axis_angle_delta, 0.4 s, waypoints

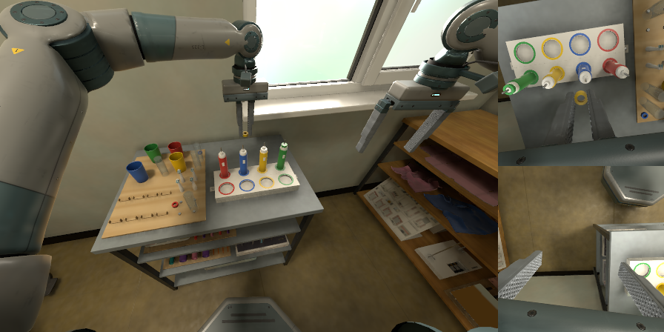R 498 -388 1039, 0 0 -100, 0 100 0, 128. L 640 3 1002, 0 1 -100, -18 98 1, 20. Base. Camera 137 -3 1323, 71 -1 -70, -2 -100 0

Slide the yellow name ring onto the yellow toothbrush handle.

right position: 0.0 0.0 0.0; rotation: 1.00 -0.09 0.03 0.1
left position: -0.5 -7.0 -1.6; rotation: -0.80 -0.60 -0.04 0.4; gripper: 1.1
base: 0.0 0.0 0.0
